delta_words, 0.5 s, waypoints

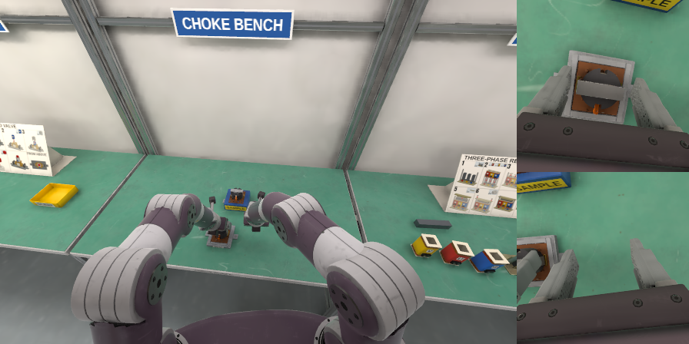R -7 761 486, 0 91 42, 100 1 -3, 68. L -170 809 503, 6 90 44, 99 -1 -12, 77. Base. Camera 885, 0 69 72, 100 0 0

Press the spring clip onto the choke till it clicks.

R right 0 L left 29 up 73 near 39 ccw 5 B500500500
